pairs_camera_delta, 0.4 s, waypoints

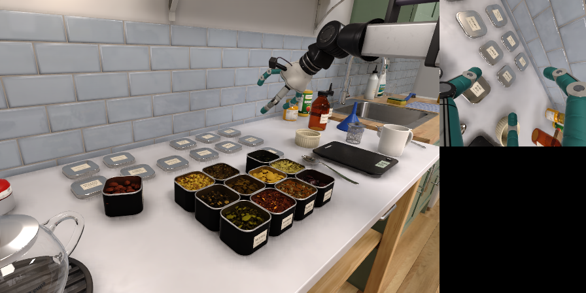R 160 -148 818, -50 44 74, 43 -62 66, 110, tips 0 -63 146, 55 31 147, -55 31 147. Camera 1242, 4 -93 -37

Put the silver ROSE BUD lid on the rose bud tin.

position x=-4 y=+90 z=+36 rotation rx=+0.2 ry=-0.1 rz=+0.2 grip=+1 thumb thumb_x=+0 thumb_y=+0 thumb_z=+1 index index_x=+0 index_y=+0 index_z=+0 middle middle_x=+0 middle_y=+0 middle_z=+0
